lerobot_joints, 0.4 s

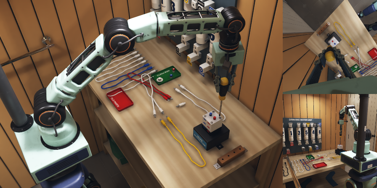R joints 17 45 -7 52 5 84 -85, 617 -220 1168, 0 1 -100, -88 47 1, 28. Torso joints 445. Base. Camera -28 -877 2037, 30 64 -70, 86 -50 -9
{"j1.pos": 17.4, "j2.pos": 44.6, "j3.pos": -7.2, "j4.pos": 52.0, "j5.pos": 5.4, "j6.pos": 84.0, "j7.pos": -85.1, "grip.pos": 20, "t1.pos": 444.7, "forward.pos": 0.0, "left.pos": 0.0, "turn_left.pos": 0.0}

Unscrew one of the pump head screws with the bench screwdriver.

{"j1.pos": 13.3, "j2.pos": 45.2, "j3.pos": -16.0, "j4.pos": 51.7, "j5.pos": 11.4, "j6.pos": 84.7, "j7.pos": -36.5, "grip.pos": 0, "t1.pos": 444.7, "forward.pos": -0.1, "left.pos": 0.0, "turn_left.pos": 0.0}
